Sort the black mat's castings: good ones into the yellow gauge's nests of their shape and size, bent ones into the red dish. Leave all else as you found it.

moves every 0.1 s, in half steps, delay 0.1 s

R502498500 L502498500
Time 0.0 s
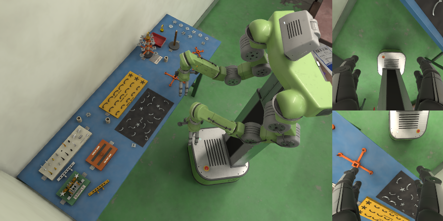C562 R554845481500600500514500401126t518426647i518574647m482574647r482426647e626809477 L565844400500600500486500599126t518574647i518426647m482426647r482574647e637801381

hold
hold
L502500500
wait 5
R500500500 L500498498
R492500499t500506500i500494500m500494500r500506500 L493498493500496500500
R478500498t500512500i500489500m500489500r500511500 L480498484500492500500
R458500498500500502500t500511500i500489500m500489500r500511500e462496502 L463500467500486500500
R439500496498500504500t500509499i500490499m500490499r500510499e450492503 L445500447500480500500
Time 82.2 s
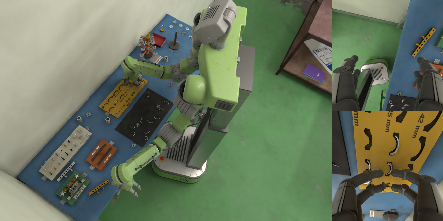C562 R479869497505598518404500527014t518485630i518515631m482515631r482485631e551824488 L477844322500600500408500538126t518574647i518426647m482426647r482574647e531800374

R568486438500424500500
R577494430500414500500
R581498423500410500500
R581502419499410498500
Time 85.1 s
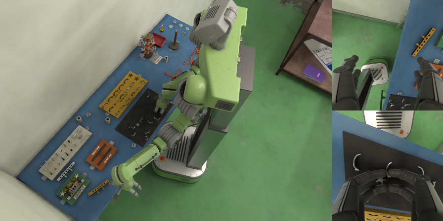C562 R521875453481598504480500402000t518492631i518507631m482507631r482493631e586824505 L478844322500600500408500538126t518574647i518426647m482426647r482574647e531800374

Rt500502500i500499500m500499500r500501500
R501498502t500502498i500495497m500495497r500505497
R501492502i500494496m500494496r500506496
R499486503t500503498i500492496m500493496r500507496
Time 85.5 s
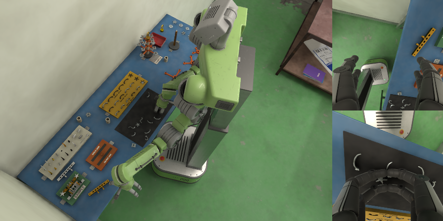C562 R521874453481598504480500402000t518493631i518506631m482506631r482494631e586824505 L478844322500600500408500538126t518574647i518426647m482426647r482574647e531800374

R490476503500494500500t500504498i500492496m500492496r500508496
R476468505500484500500t500505497i500492495m500492495
R450464511500470500500t500506496i500491494m500491495r500509495
R424470517500456500500m500490494r500510494
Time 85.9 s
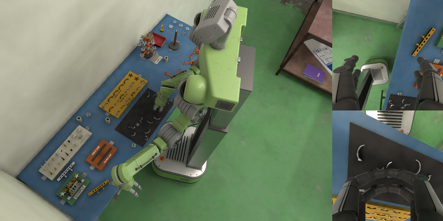C562 R515869454481598502491500400000t518492631i518505631m482506631r482494631e585823501 L478844322500600500408500538126t518574647i518426647m482426647r482574647e531800374

R403482520500444500500t500507496i500490493
R391492523501434502500t500507495i500489492m500489493r500511493
R386496526501430502500
R386498526501430502500t500508494i500487491m500487492r500513492
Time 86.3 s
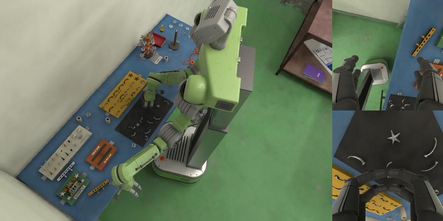C562 R494866458483598493534500406000t518493631i518505631m482506631r482494631e574824490 L478844322500600500408500538126t518574647i518426647m482426647r482574647e531800374

R389500527501430502500
R390502526499430503500
R399506524499434503500
R408510525501440502500
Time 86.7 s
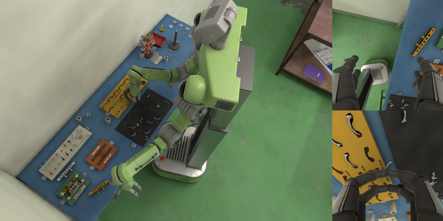C562 R471867463488598485574499432000t518493631i518505631m482506631r482494631e553822486 L477844322500600500408500538126t518574647i518426647m482426647r482574647e531800374

R425512520501450502500
R443510514501460502500
R462508509501474502500
R481506507501486502500
